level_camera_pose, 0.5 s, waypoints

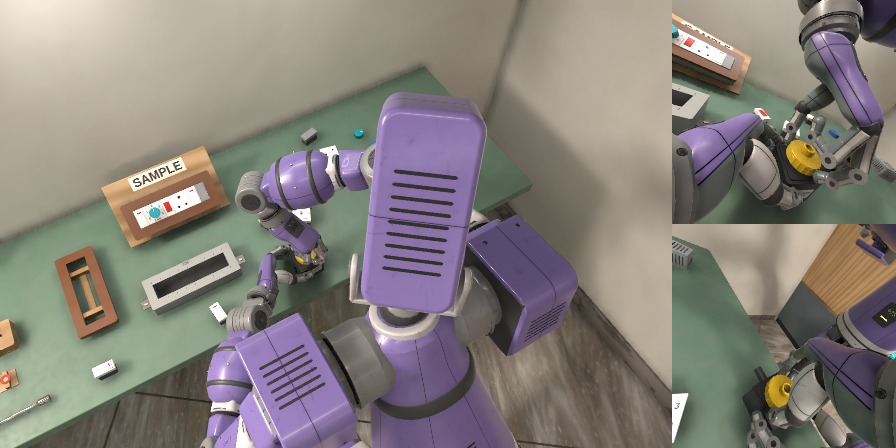R -91 1140 629, 0 100 0, 88 0 -48, 45, tips 15 17 124, 24 75 125, 6 77 125, -10 40 66. L -105 1175 622, 76 45 46, 51 0 -86, 56, tips 15 -9 125, 21 -80 126, 3 -81 125, -12 -81 122. Base. Camera 1210, -2 85 53, 100 2 0
R477785407500600500588500452045t500500500i500500500m500500500r500500500 L474794406576545546551500414056t500500500i500500500m500500500r500500500 B500500500

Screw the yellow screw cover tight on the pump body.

R477785407500600500518500402028t502518497i499490499m500490498r500500495 L474794406577545546551500414041t502468495i499517497m500509498r500504500
